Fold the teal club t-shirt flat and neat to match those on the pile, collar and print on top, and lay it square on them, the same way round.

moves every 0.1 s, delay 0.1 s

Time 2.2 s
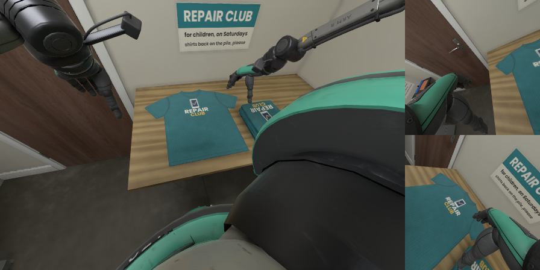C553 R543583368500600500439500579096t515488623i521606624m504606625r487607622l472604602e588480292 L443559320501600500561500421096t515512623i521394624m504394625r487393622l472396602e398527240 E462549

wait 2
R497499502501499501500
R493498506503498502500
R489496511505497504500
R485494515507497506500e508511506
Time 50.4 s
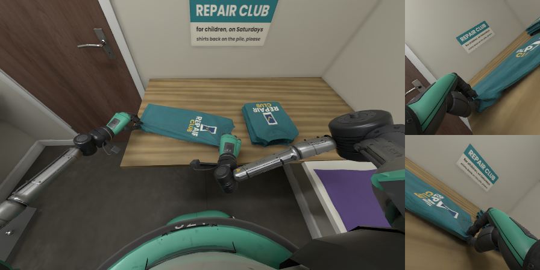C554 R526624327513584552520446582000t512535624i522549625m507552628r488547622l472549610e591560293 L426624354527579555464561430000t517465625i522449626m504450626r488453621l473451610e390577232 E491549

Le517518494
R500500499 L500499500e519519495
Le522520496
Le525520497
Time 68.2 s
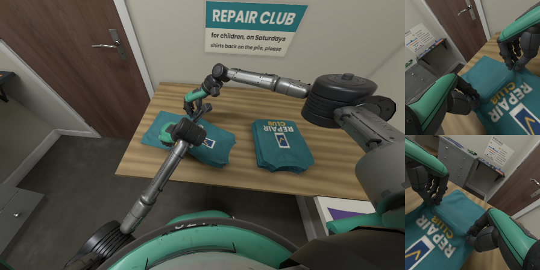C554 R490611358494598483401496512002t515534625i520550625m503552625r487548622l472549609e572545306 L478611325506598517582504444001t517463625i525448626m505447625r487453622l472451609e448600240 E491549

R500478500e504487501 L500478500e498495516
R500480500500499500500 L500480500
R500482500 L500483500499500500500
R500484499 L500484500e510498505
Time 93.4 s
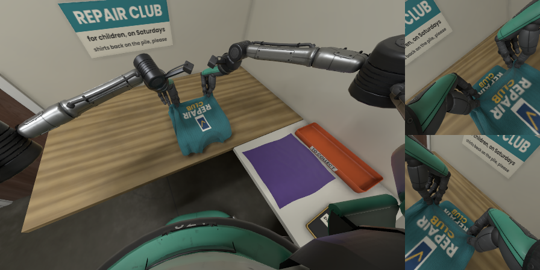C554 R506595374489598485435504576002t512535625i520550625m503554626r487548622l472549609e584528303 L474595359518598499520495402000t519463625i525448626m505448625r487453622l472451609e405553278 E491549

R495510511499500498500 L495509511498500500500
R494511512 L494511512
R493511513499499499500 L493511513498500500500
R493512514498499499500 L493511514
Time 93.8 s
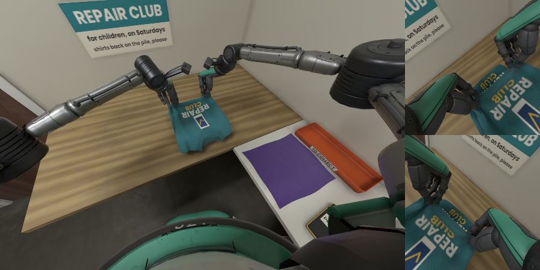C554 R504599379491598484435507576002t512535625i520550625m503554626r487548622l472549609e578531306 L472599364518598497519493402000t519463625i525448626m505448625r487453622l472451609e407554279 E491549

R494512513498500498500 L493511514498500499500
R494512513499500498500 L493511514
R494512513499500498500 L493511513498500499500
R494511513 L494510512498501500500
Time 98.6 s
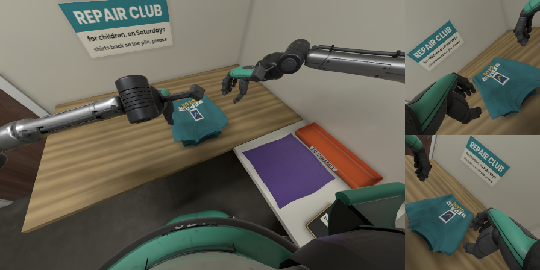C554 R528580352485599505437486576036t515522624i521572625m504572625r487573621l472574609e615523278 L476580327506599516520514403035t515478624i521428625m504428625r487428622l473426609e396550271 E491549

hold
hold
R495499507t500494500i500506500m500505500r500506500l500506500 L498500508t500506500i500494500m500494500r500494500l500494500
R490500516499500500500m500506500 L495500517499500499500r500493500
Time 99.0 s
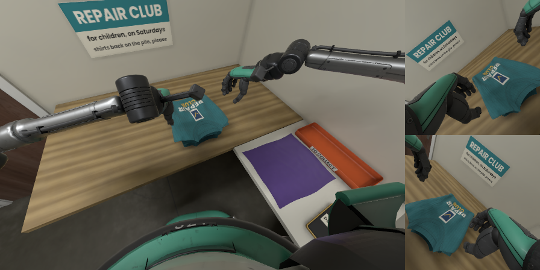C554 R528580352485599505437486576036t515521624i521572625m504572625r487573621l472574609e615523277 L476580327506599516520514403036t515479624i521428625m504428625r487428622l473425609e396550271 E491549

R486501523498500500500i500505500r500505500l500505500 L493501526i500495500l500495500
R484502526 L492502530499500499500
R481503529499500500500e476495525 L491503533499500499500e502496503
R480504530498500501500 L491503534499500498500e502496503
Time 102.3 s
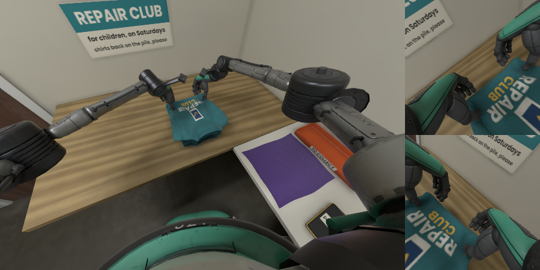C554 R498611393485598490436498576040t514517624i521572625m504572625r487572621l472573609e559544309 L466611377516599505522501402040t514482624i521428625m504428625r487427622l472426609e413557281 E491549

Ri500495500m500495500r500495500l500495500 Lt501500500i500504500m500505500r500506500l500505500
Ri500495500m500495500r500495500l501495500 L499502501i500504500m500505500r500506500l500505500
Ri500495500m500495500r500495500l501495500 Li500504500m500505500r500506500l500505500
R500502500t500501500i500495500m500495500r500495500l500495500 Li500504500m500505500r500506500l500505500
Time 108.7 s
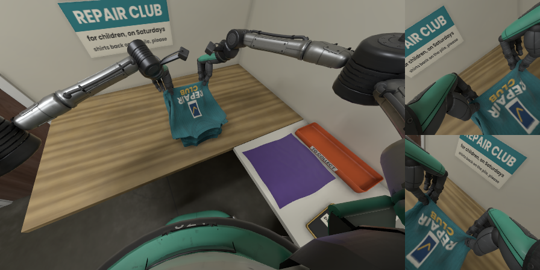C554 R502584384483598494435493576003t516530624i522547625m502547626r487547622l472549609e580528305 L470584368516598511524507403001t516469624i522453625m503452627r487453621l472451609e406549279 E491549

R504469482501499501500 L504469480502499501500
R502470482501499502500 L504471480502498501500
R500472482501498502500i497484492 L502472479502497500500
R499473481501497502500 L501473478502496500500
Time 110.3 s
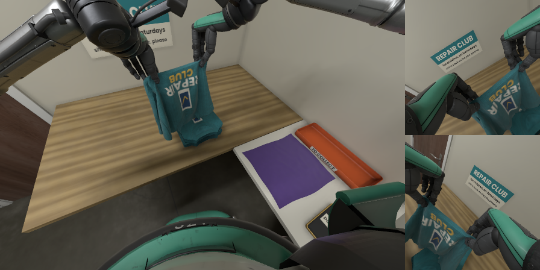C554 R498550357476597498428483567002t516531624i521548625m502547626r487547622l472549609e597515295 L468550337510597523538517409001t516469624i522453625m503452627r487452621l472451609e397538275 E491549

R500499500
hold
hold
hold
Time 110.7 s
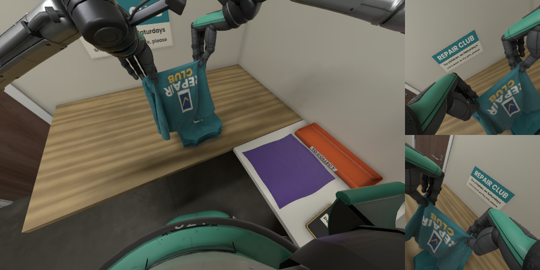C554 R498550356476597498427483567002t516531624i521548625m502547626r487547622l472549609e597515294 L468550336510597523539517409001t516469624i522453625m503452627r487452621l472451609e397538275 E491549

hold
hold
hold
hold
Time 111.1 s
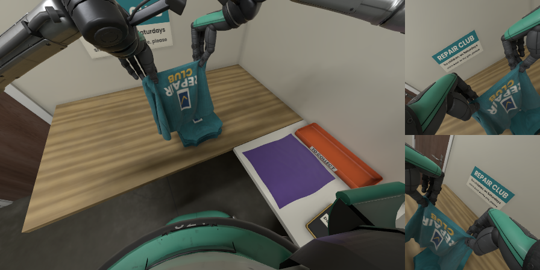C554 R498550356476597498427483567002t516531624i521548625m502547626r487547622l472549609e597515294 L468550336510597523539517409001t516469624i522453625m503452627r487452621l472451609e397538275 E491549

hold
hold
hold
hold
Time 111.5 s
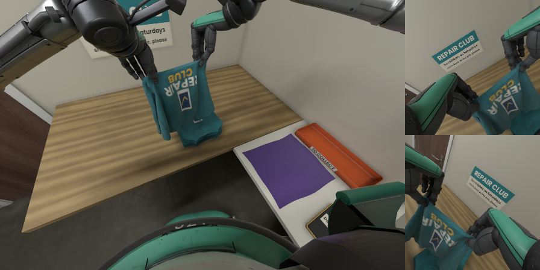C554 R498550356476597498427484567002t516531624i521548625m502547626r487547622l472549609e597515294 L468550336510597523539517409001t516469624i522453625m503452627r487452621l472451609e397538275 E491549

hold
hold
hold
hold
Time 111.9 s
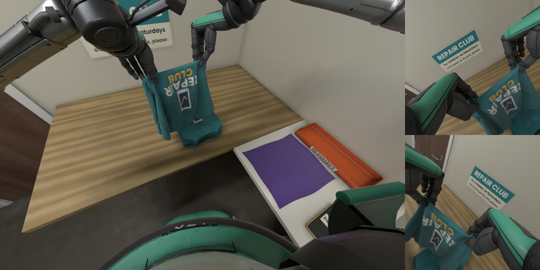C554 R498550356476597498427484567002t516531624i521548625m502547626r487547622l472549609e597515294 L468550336510597523539517409001t516469624i522453625m503452627r487452621l472451609e397538275 E491549

hold
hold
B500501502
B502504511
B505508525
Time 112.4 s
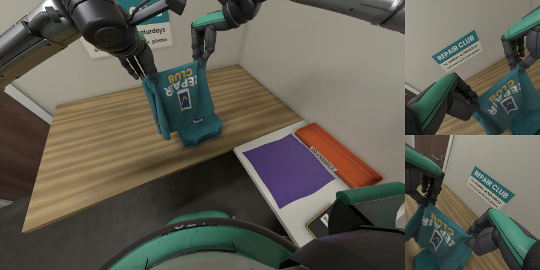C554 R498550356476597498427483567002t516531624i521548625m502547626r487547622l472549609e597515294 L468550336510597523539517409001t516469624i522453625m503452627r487452621l472451609e397538275 E491549

B509514541
B511519555
B513523566
B514526574
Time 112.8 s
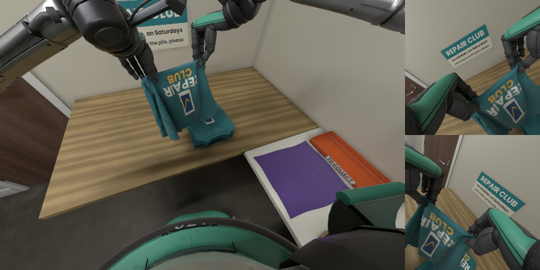C554 R498550356476597498428483567002t517531624i521548625m502547626r487547622l472549609e596515295 L468550336510597523539517409001t516469624i522453625m503452627r487452621l472451609e396538275 E491549

B515527578
B515527579
B514526576
B514525570
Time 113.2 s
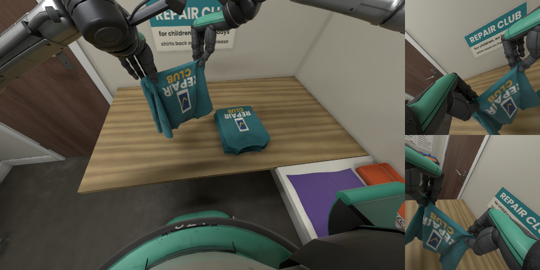C554 R498550356476597498427484567002t517531624i521548625m502547625r487547622l472549609e597515294 L468550336510597523539517409001t515468624i522453625m503452627r487452621l472451609e397538275 E491549

B512521561
Lt503472489 B510517549
L502499499500500501500 B506512535
B504506519
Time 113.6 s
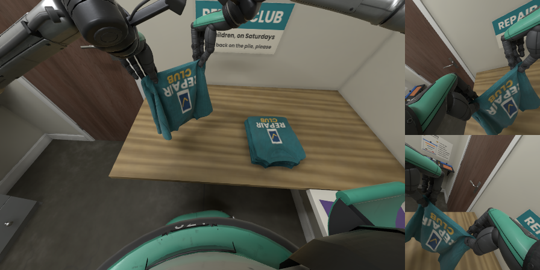C554 R498550356476597498427484567002t518531624i521548625m502547625r487547622l472549609e598515294 L468550336510597522539517409001t515468624i522453625m503452627r487452621l472451609e398538275 E491549

Lm502510494
hold
hold
hold
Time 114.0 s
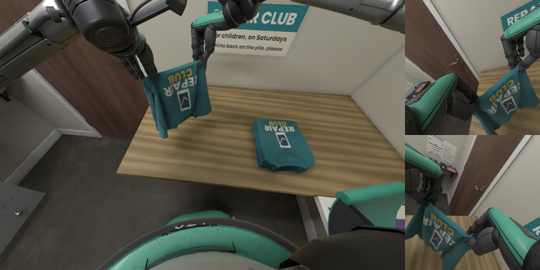C554 R498550356476597498427484567002t518531624i521548625m502547625r487547622l472549609e597515295 L468550336509597523539517409001t516468624i522453625m508452627r487452621l472451609e397538275 E491549

hold
hold
hold
R502501500500498500500 L503501497500498500500
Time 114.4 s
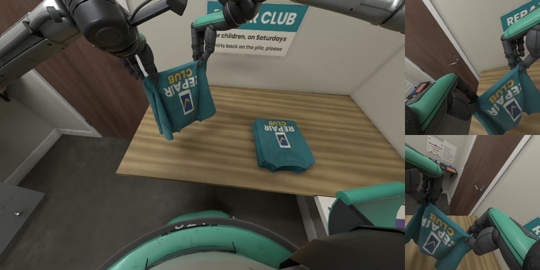C554 R498550356476597498427484567002t518531624i521548625m502547625r487547622l472549609e597515294 L468550336509597523539517409001t516468624i522453625m508452627r487452621l472451609e397538275 E491549

R501503500500495500500 L505503495500496500500
R501506501500493499500 L508506493499494499500
R500507501500492499500 L508508493499492499500e509495508
R501509501499490499500 L509509491499490499500e510490509
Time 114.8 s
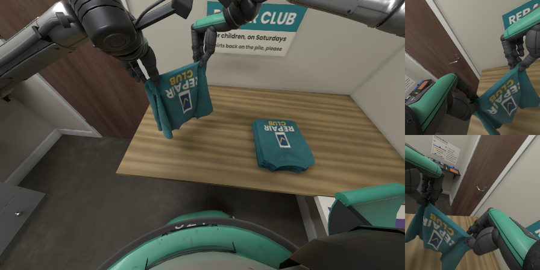C554 R498551357477597497424484563002t518531624i521548625m502547625r487547622l472549609e596517295 L470551334509597523543517411001t516468624i522453625m508452627r487452621l472451609e399538277 E491549

R501510501499489499500 L510509491499489500500e511486510
R500511501499488499500 L512510490498489499500e514487511
R500512501500488499500 L512511491498488499500e514487511
R499512501499487499500 L512512491498488499500e515482511
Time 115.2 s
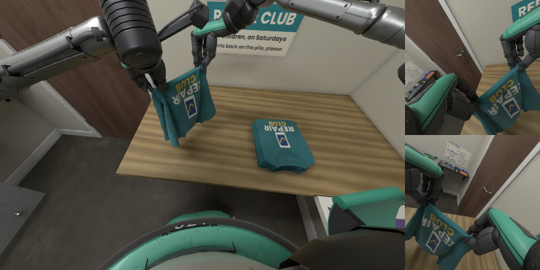C554 R498555357479597492415486551002t518531624i521548625m502547625r487547622l472549609e594520297 L474555331507597522555515418001t515468624i522453625m508451627r487452621l472451609e403534281 E491549

R499512502499487498500 L512512493499488499500e516476510
R499513502499487498500 L512513493498488499500e516475509
R499512502500488498500 L511512494498488498500e518478508
R499513501500489498500 L510512494498489498500e517483507
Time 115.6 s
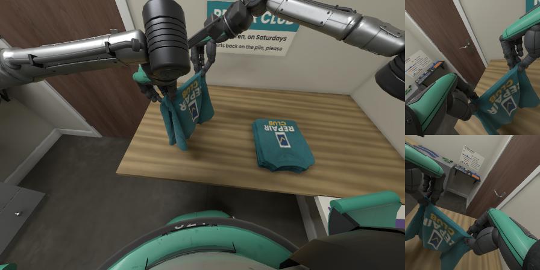C554 R498560357482598488407488535002t519531624i521548625m502546625r487547622l472549609e590524300 L478560327504598521568513428001t515468624i522453625m508451627r487452621l472451609e410526284 E491549

R498512501500490498500 L510511495499490499500e517487507
R497510501500490498500 L509510496499491499500e515491506
R498509502500491498500 L508509497499492499500e514493505
R498507501499493499500 L506507498499494499500e510494503
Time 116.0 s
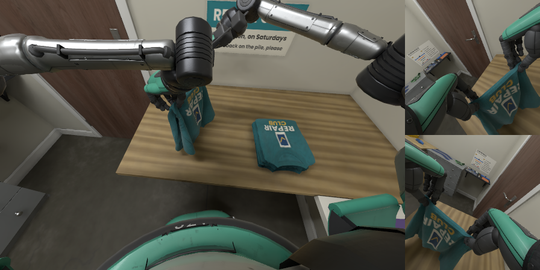C554 R498565358487598485403490521001t519531624i521548625m502546625r487547622l472549609e586526303 L482565325503598520578510439001t515468624i522453625m508451627r487452621l472451609e416520287 E491549

R499507501499495499500 L505506498499495499500e509497503
R499503500500497499500
L501502499
hold
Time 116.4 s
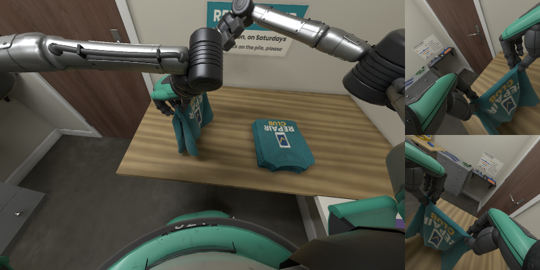C554 R497568358490598484401492514001t519531624i521548625m503546625r487547622l472549609e582528304 L484568325503598519583509444001t515468624i522453625m508451627r487452621l472451609e420519289 E491549

hold
hold
hold
R500500500
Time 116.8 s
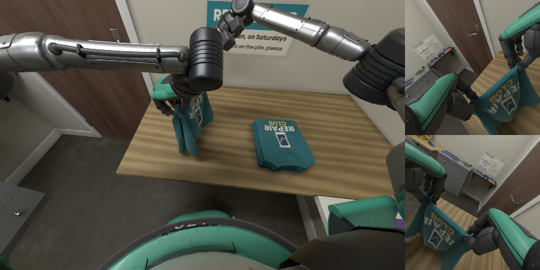C554 R497567358490598484401492513001t519531624i521548625m503546625r487547622l472549609e582527304 L484568325503598519583509444001t515468624i522453625m508451627r487452621l472451609e420519288 E491549

hold
hold
hold
hold
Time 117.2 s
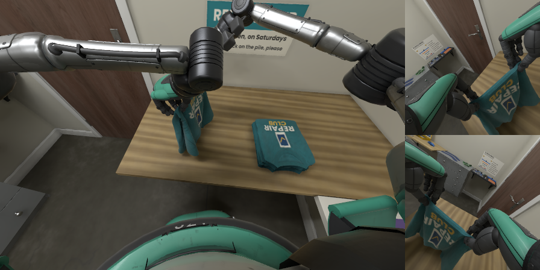C554 R497567358490598484401492513001t519531624i521548625m503546625r487547622l472549609e582527304 L484568325503598519583509444001t515468624i522453625m508451627r487452621l472451609e420519288 E491549

hold
hold
hold
hold
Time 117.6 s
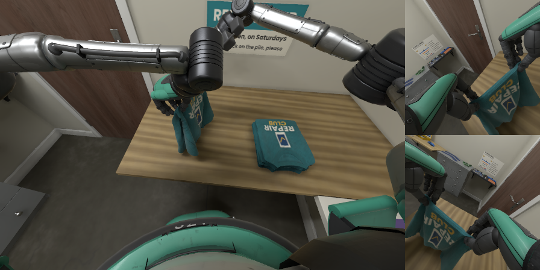C554 R497567358490598484401492513001t519531624i521548625m503546625r487547622l472549609e582527304 L484568325503598519583509444001t515468624i522453625m508451627r487452621l472451609e420519288 E491549

R499503500 L499502500e499496499
R498506501 L498505501e500496499
R496509502 L496508502e497495498
R494511503 L494510502499500499500e494496497
R492511503500499499500 L493510503e494496497
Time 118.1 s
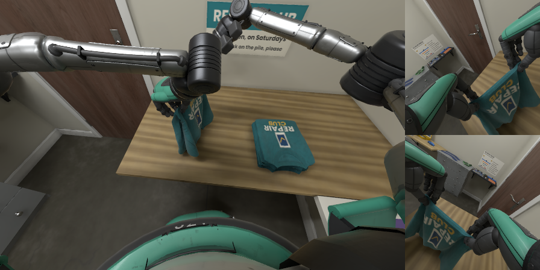C554 R496570359490598484401492513001t519531624i521548625m503546625r487547622l472549609e581528305 L484570325503598519583509444001t515468624i522453625m508451627r487452621l472451609e419518288 E491549

R491510504 L491510504499500499500e492495496
R489508504 L489508504e493495496
R488506505 L488505505e490491494
R487506504 L487506504e492489494
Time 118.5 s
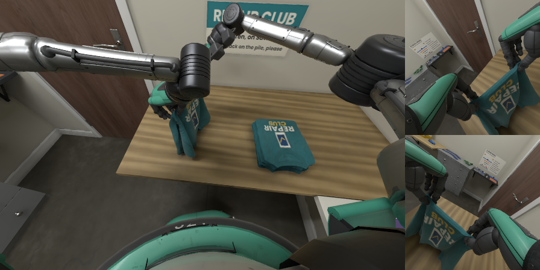C554 R493574360491598484401493512001t519531624i521548625m503546625r487547622l472549609e577530306 L480573327504598518583507444001t515468624i522453624m508451627r487452621l472451609e417515286 E491549

R486502505 L487502505e493486493
R486505504 L486505504e492492494
R487502505 L487502504
R489500504 L488501504
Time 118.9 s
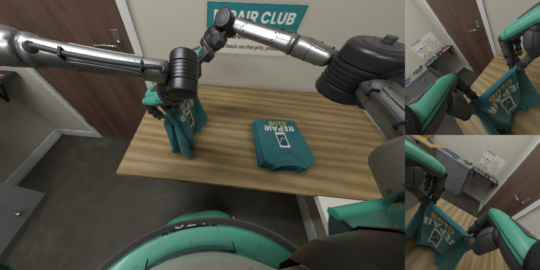C554 R487576362491598484401493512001t519531624i521548625m503546625r487547622l472549609e571531308 L475576329504598518583507444001t515468624i522453624m508451627r487452621l472451609e413512284 E491549

R491500503 L491500503
hold
R498500500 L499499500
hold
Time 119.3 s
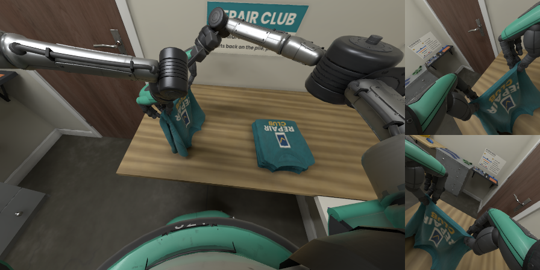C554 R484576364491598484401493512001t519531624i521548625m503546625r487547622l472549609e567531309 L471576330504598518583507444001t515468624i522453624m508451627r487452621l472451609e411512283 E491549

hold
R500499500
hold
hold
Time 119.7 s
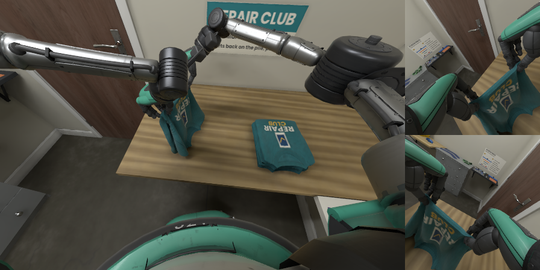C554 R484577364491598484401493513001t519531624i521548625m503546625r487547622l472549609e567531309 L471576330504598518583507444001t515468624i522453624m508451627r487452621l472451609e410512283 E491549

hold
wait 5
R502501499 L502502499
R505503498 L504504498
R507505498500501500500 L506506497500500499500
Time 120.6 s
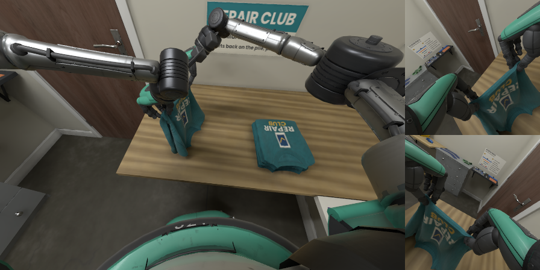C554 R484577364491598484401493513001t519531624i521548625m503546625r487547622l472549609e567531309 L472577330504598518583507444001t515468624i522453624m508451627r487452621l472451609e411512283 E491549

R508506497 L508506497
R510507496 L509507496
R511507496 L510508496
R512508496 L512508495
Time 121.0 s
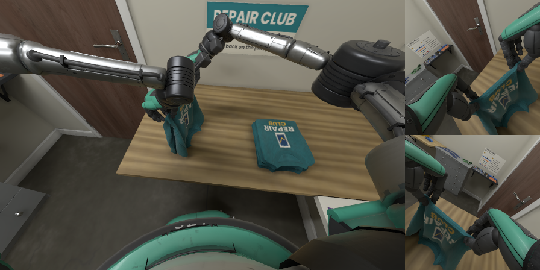C554 R488580362491598484401493513001t519531624i521548625m503546625r487547622l472549609e571532308 L475580329505598518583506444001t515468624i522453624m508451627r487452621l472451609e413513284 E491549

R513508495 L513508495
R514507494 L513507495
R514506494 L513507495
R513506494 L513506495e515502506
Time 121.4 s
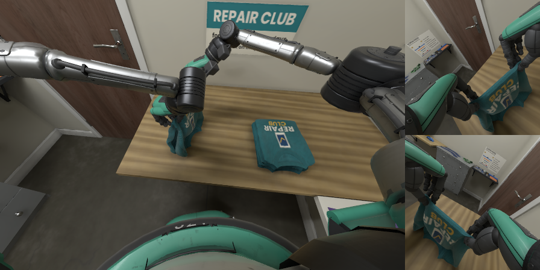C554 R493583360491598484401493513001t519531624i521548625m503546625r487547622l472549609e576534306 L480583327505598518583506444001t515468624i522453624m508451627r487452621l472451609e417516287 E491549

R512506495499500500500e511499496 L513505495e513501505
R512505496 L512504495e511502504
R511501496 L511502496e512502504
R509504495 L509504496e508502503
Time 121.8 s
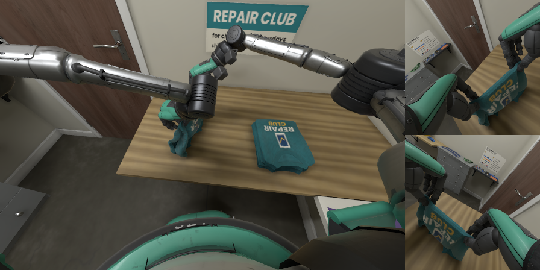C554 R498585359490598484401493514001t519531624i521548625m503546625r487547622l472549609e581534304 L485585325505598518583507444001t515468624i522453624m508451627r487452621l472451609e422517289 E491549

R507504496 L507503497
L504498499
hold
hold
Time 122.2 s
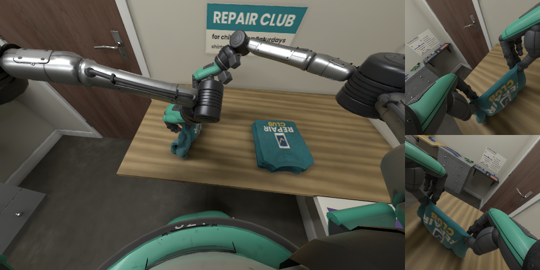C554 R500587358490598483401493514001t519531624i521548625m503546625r487547622l472549609e584535303 L487587324505598518583506444001t515468624i522453624m508451627r487452621l472451609e425518290 E491549

R500499500
hold
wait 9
B501502500
B506512500
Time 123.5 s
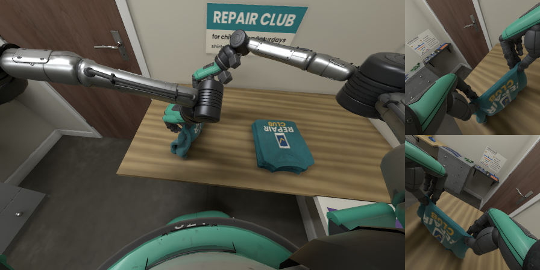C554 R500586358491598483401493514001t519531624i521548625m503546625r487547622l472549609e584535303 L487587324505598518583506444001t515468624i522453624m508451627r487452621l472451609e425518290 E491549

B513527500
B519541500
B522548501
B522547501
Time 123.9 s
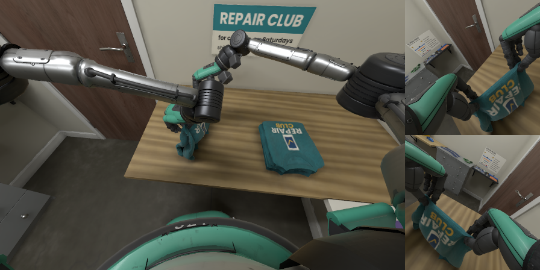C554 R500586358490598483401492514001t519531624i521548625m503546625r487547622l472549609e585535303 L487586324504598518583507444001t515468624i522453624m508451627r487452621l472451609e426518290 E491549

B518538501
B511522500
hold
hold
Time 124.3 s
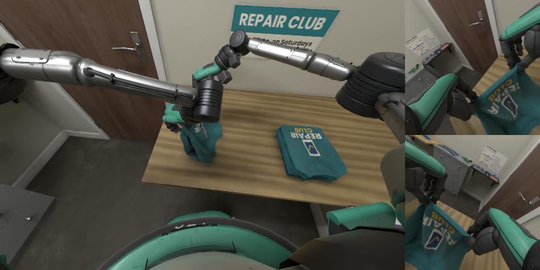C554 R501587357491598483401494513001t519531624i521548625m503546625r487547622l472549609e586535303 L488587324506598518583506444001t515468624i522453624m508451627r487452621l472451609e427518289 E491549

hold
hold
hold
hold
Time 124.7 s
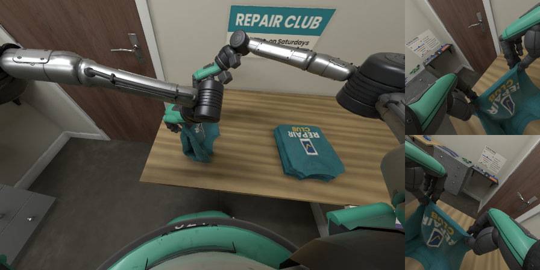C554 R500586358490598483401493514001t519531624i521548625m503546625r487547622l472549609e583535304 L487586324505598518583507444001t515468624i522453624m508451627r487452621l472451609e424518290 E491549

hold
hold
hold
hold
